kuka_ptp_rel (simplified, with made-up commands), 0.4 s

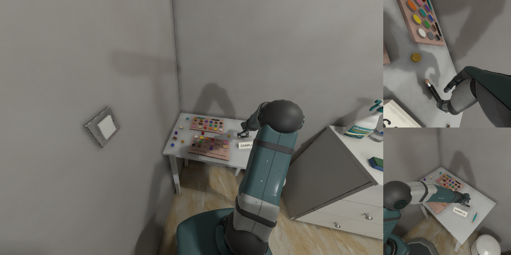R joints 31 34 104 1 -33, 587 -318 38, -3 -36 -93, 100 -8 0, 13, tips 15 27 124, 15 66 125, 7 44 74. Torso joints 530. Base. Camera 21 160 687, 72 -11 -68, -15 -99 0

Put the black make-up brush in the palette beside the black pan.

PTP_REL {A1 0.00, A2 2.14, A3 -0.25, A4 -1.83, A5 0.39}
GRIP(5.0)
SET_thumb({thumb_x 0.4, thumb_y 6.3, thumb_z -0.4})
SET_index({index_x -0.3, index_y -3.9, index_z 0.3})
